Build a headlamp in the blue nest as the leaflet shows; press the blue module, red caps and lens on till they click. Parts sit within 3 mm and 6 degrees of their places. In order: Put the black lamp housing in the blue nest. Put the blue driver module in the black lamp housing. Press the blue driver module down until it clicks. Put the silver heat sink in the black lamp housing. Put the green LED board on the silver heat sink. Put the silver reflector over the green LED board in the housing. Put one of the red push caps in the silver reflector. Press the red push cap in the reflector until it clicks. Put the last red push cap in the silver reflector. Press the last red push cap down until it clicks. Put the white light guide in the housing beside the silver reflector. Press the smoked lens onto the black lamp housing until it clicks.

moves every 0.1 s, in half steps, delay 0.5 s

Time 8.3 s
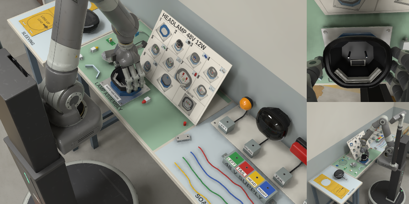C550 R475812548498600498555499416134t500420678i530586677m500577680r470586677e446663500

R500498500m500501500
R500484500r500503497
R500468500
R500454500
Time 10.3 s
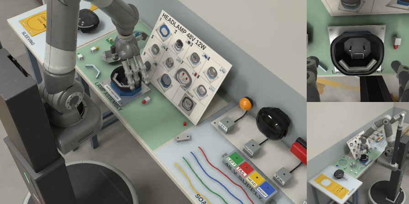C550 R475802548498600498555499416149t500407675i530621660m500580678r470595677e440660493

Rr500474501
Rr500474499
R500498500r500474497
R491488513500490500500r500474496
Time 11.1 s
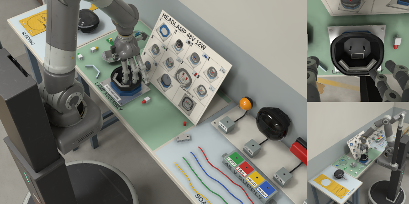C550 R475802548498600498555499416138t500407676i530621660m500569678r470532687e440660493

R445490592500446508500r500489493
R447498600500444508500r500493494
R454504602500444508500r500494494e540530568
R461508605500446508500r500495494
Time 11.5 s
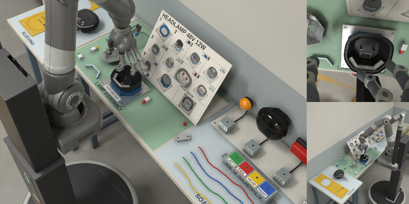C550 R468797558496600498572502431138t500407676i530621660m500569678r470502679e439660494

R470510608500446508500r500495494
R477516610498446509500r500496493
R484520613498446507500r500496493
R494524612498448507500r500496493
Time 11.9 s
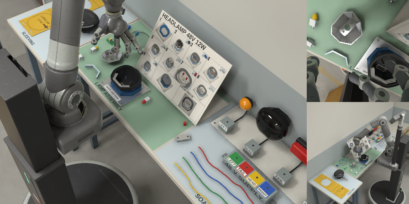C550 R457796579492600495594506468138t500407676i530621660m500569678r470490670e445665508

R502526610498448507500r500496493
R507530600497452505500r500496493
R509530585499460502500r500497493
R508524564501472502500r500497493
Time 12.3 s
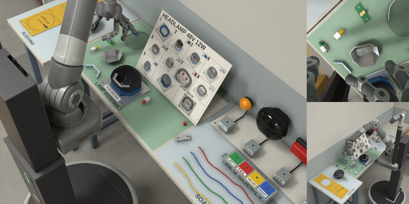C550 R451799604489599489599512509138t500407676i530621660m500569678r470484662e454678528

R506518544500482500500r500498493
R504512522502490499500r500498493
R502504506502498499500r500498493
Rr500499493
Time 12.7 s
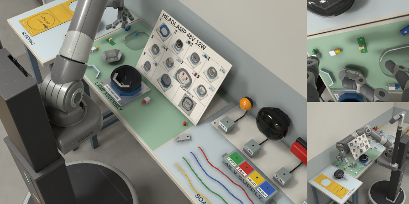C550 R452805626490598481589517543138t500407676i530621660m500568678r470480653e456698548

Rr500499493
R500502500r500499493
R502522501r500499493
R502544501r500500493
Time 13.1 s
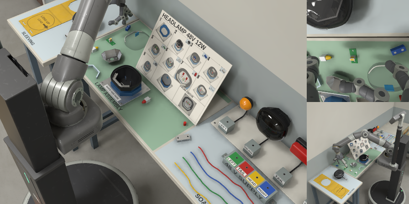C550 R453808631492598480584518551138t500407676i530621660m500568678r470477644e456705553

R502552499
R500546500r500500497
R500530500
R500518500
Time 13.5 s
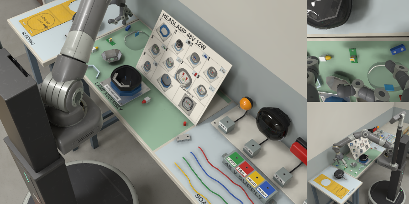C550 R453810632492598481585517551138t500407676i530621660m500568678r470476635e456706553

hold
hold
R500500500i500494505
Ri500485511
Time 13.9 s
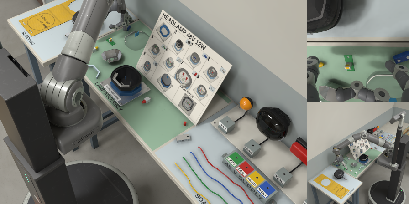C550 R454820632492598481585517550138t500407676i530621660m500568678r470476630e457710556

hold
hold
Ri500488507m500502499
Ri500485508m500504498
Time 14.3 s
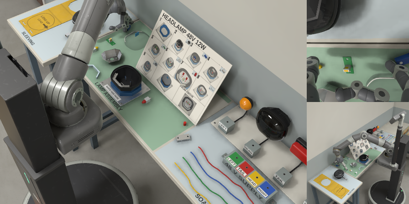C550 R454821632492598481585517550138t500407676i530620661m500568678r470476630e457711556

Rm500507498
R499502498m500512498
Rm500517498
Rm500519497
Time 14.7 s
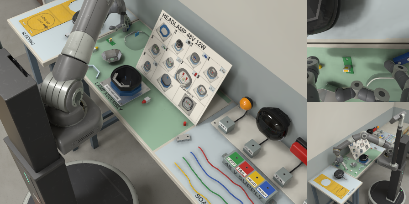C550 R454820632492598481585517551135t500407675i530610668m500566679r470476630e457710556

hold
hold
R506482498m500507500
R510460493499502502500m500510499
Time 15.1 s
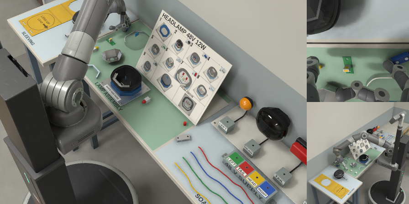C550 R454820632492598481585516551134t500407675i530607670m500564678r470476630e457710555

R509442479499512502500m500512499e512460470
R504434463500528500500m500516497e513442457
R504438449500550500500m500519496
R503444437498566501500m500521495
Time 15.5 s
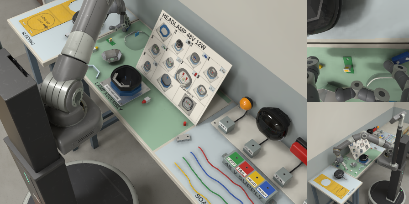C550 R454819632492598481585517551136t500407675i530607669m500566678r470476630e456709555

R505454430498574501500
R505462428499576502500
R510468424499576502500
R511474422499576502500
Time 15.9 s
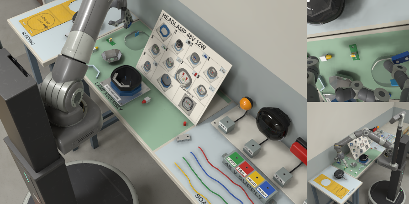C550 R455806624488598484594517531136t500407675i530607669m500566679r470476630e459697546

R514480419499576502500
R516486418499574502500
R521492419499574502500
R523498421498574501500
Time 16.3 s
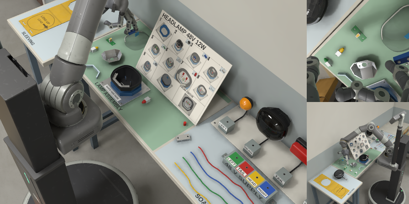C550 R456797609480598493595518475138t500407675i530610668m500568678r470476630e457680529

R527504420498572501500
R530510421500570500500
R530518431500564500500
R528522444498554501500
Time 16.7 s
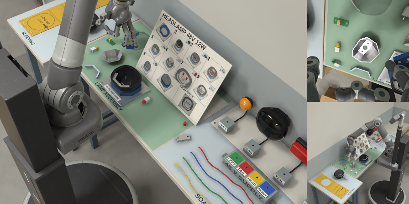C550 R460794591478597506565519426138t500407676i530610668m500569678r470476630e450668511

R523524462498538501500
R518522476500522500500
R511512488500510500500
hold
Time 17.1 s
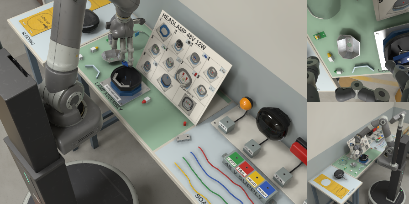C550 R466796574483597517517520403138t500407676i530610668m500569678r470476630e443662499

hold
hold
R499514498503498503500
R499532496506500507500
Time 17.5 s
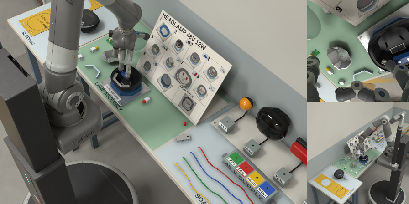C550 R470800568486597520497519402138t500407676i530610668m500569678r470476630e443662497

R499542496504500507500
R499542498
R496536495
R491526492
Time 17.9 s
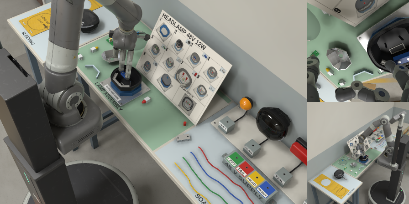C550 R470801568485597520497520402138t500407676i530610668m500569678r470476630e444662497

R492514494
R495508495
hold
hold
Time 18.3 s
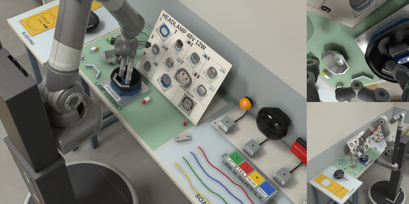C550 R469810568482596522497522402138t500407676i530610668m500569678r470476630e450665502

R500500500
hold
hold
R500502500502500501500
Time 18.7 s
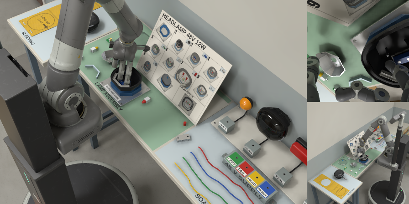C550 R468813567482596522496522402138t500407676i530610668m500569678r470476630e451665503

hold
R499504498
R499504498
R500506500
R502506499
hold
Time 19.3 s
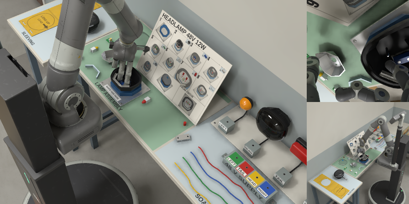C550 R468813567482596523496523403138t500407676i530610668m500569678r470476630e452665503

R500500500
hold
hold
Ri500502499m500487499
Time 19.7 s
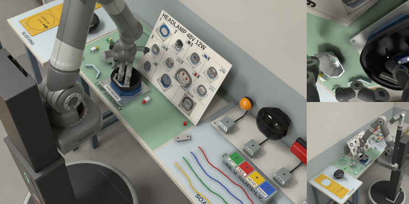C550 R468814566482596523496523403138t500407676i530610668m500569678r470476630e453666503

Ri500503498
Ri500504497
Ri500502498m500495500
Ri500499500
Ri500499501
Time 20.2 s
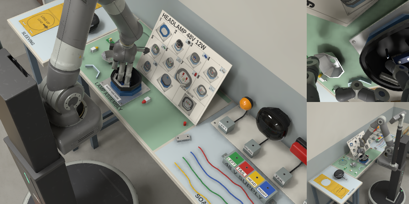C550 R468814566482596523496523403138t500407676i530610668m500569678r470476630e453666503

hold
Rt500499500
hold
hold
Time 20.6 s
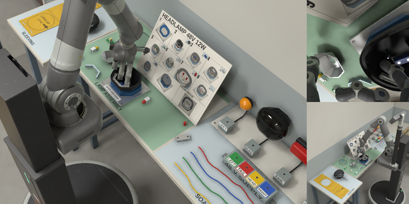C550 R468814566482596523496523403126t500407675i530612666m500556677r470476630e453666503

R503496503t500501500
R508494506
R509492510
R508490512
R505484511t500499500
R502476508
R501462504
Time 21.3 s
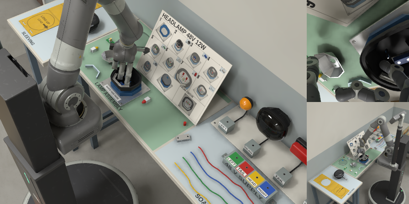C550 R468814567482596523496523403126t500407675i530612667m500556677r470476630e453666503

R500450500
R501448498
R501458498
R500478500
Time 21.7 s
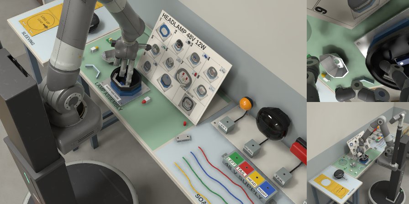C550 R470811569482596523496523403126t500406675i530612667m500556677r470476630e451665503

Rt500501500
R501500502
hold
R499498498
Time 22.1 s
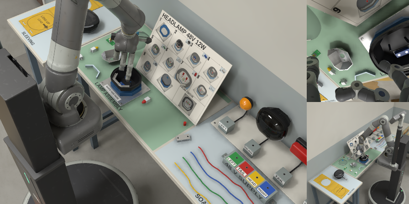C550 R470801569482596523496523403127t500406675i530612667m500556677r470476630e444662497

R499490484493500498500t500499500
R499480467484498496500
R499476444475496493500
R502480425468496490500
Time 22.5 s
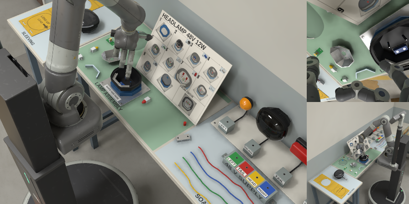C550 R470799569482596523496523403126t500407676i530612667m500556677r470476630e444662496

R501484408463496488500t500501500
R500486398459496487500
R499492394457496487500
R500498396459498487500
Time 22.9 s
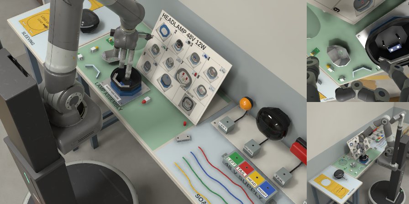C550 R470796564484597515498515401127t500406675i530612667m500556677r470476630e440660493

R501512408461498488500
R500528427468498490500t500499500
R501546458480500495500
R500556485
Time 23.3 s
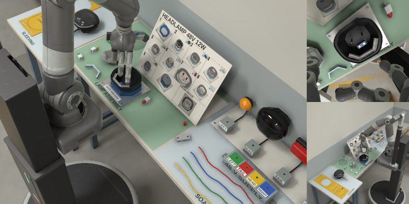C550 R470793543492599488501488401126t500407676i530612667m500556677r470476630e435659488

R499552496
R499542498t500501500
R499534498e526510524
R499530496
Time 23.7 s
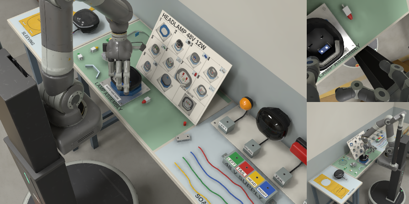C550 R470797525500594465500465406126t500406675i530612667m500556677r470476630e437660492

R500526492
R501528487t500496499
R501532487t500500501
R499534490t500504503
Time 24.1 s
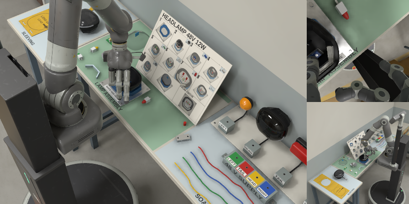C550 R470807524500593462500462407126t500407676i530612667m500556677r470476630e443663500

Rt500506503
R499528496t500503501
Rt500499499
Rt500492495
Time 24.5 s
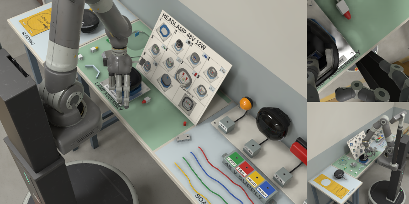C550 R470810522500595468500468405128t500405675i530612667m500556677r470476630e443662498

Rt500489494
R499528496
R499532498t500495497
Rt500501500
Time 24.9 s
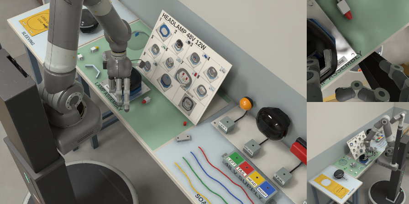C550 R470812522501596473500473404127t500406676i530612667m500556677r470476630e442661496

hold
R500528500
hold
R498522501
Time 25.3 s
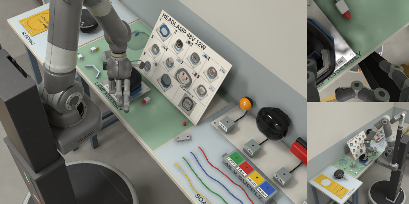C550 R470812521501597474500474403132t500401673i530612667m500556677r470476630e442661496

R499500511
R498474521
R499450517
R497436505
R499432498
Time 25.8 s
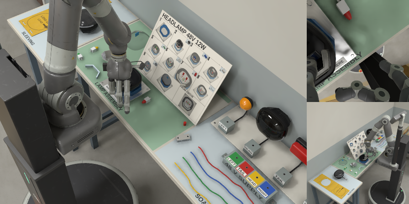C550 R470812521501597475501475403130t500403673i530612667m500556677r470476630e442661496

R500440500
R501464502
R500488500
hold
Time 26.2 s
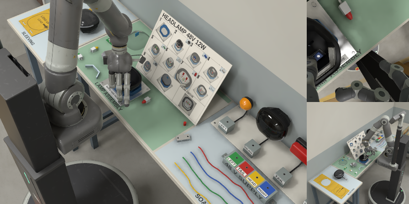C550 R470804524500594466500466406130t500403674i530612667m500556677r470476630e439660494

hold
R510488491500490500500t500513503i500513490m500494501r500549547
R522476483504478501500t500517503r500628541
R539480468509462502500r500644514
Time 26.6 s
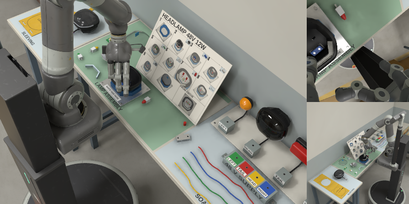C550 R470794524500593463500463407130t500403673i530612667m500556677r470476630e435659490

R556492457511448501500t500514500
R571502449513440502500t500517499m500499500
R579510442512436505500t500520499
R579514440510438506500
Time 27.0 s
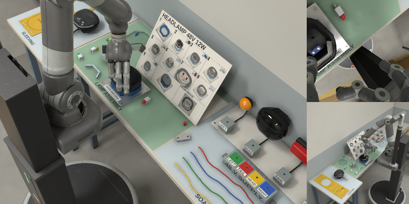C550 R472792523502593463505463407121t500409675i530618662m500553678r470495660e433658486

R576516445510442506500t500512500
R569518451508448506500t500510500
R562518455506456507500t500505500
R559518458505458505500t500501500i500499501m500493499r500499501
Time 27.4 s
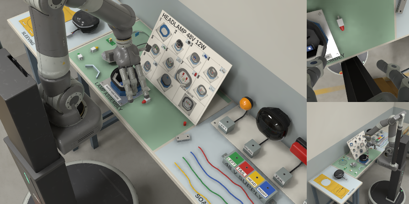C550 R485791513512596475543473414098t500429676i530624657m500550678r470623658e427657476

R557518461505460505500t500502500i500501500m500499500r500501500
R555518459504460505500t500501500m500499500
R557518459502460506500t500507500i500497502m500494500r500496503
R555522459502460508500t500501500i500499500m500500499r500499501
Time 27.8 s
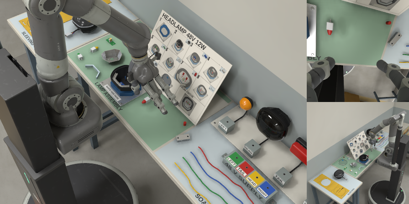C550 R501795502514598488577482438084t500443676i530624657m500550678r470625657e431657476

R556524461502458508500t500503500i500502498m500503500r500503497e570516511
R557526461502456508500i500505496r500505496
R557530461500454508500
R556534463498452509500
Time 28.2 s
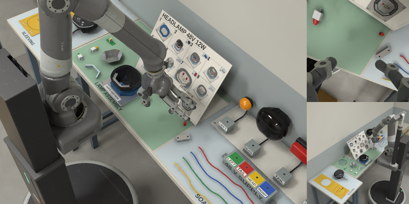C550 R513799493511599496593488465080t500444676i530625657m500547678r470625657e441659481

R543536469500462506500
R528534480499480504500
R512522490
R502508499499498498500
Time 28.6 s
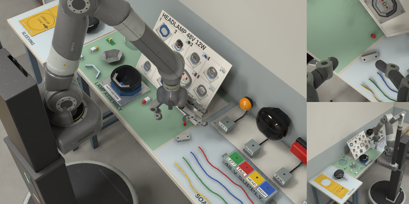C550 R526804484505600500600495496078t500447676i530623659m500548678r470624658e458663483

hold
hold
R502522499t500502500m500498500
R502544499t500510500m500490500
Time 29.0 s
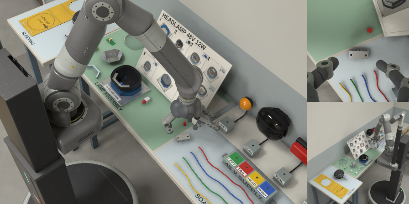C550 R534812478499600500598501519078t500448676i530625657m500549678r470625657e470668482

R500548500t500512500m500488500
R500540500t500512500m500488500
R498526501t500512500m500495500
R500514500t500504499i500499500m500495499r500499501
